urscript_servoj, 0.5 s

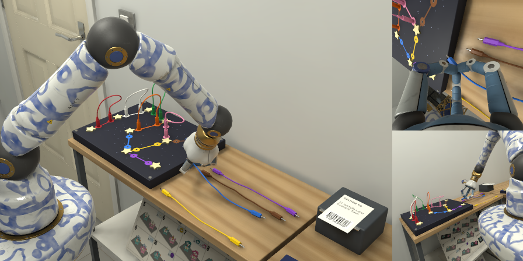R joints 46 39 23 107 30 46 58, 502 -79 47, 19 55 -81, -26 -77 -58, 1, tips 0 -8 130, 9 2 133, -8 2 133. Torso joints 544. Base. Camera -247 -901 788, 59 64 -50, 72 -69 -2
servoj([0.8108, 0.6799, 0.3951, 1.8703, 0.5191, 0.8049, 1.0140])
rq_move(253)
set_thumb([0.000, -0.008, 0.130])
set_index([0.009, 0.002, 0.133])
set_middle([-0.008, 0.002, 0.133])
set_torso([0.544])
set_base([0.000, 0.000, 0.0000])

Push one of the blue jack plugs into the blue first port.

servoj([0.7987, 0.5698, 0.4450, 1.9598, 0.5182, 0.6985, 0.9319])
rq_move(255)
set_thumb([0.000, -0.005, 0.128])
set_index([-0.003, -0.002, 0.124])
set_middle([0.004, -0.003, 0.124])
set_base([0.000, 0.000, 0.0003])
